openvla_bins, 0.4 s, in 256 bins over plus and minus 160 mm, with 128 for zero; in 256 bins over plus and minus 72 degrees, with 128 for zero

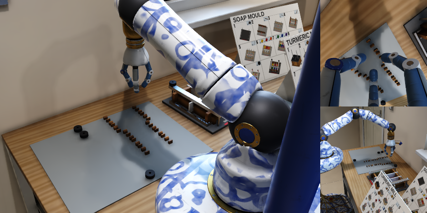R -81 -74 1132, 0 84 54, 87 27 -42, 34, tips 0 -25 147, 22 13 147, -21 12 147. Base. Camera 662, 1 -84 -54

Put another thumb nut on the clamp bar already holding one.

67 151 98 128 70 92 61 128 128 128 128 128 128 128 128 128 128 128 128
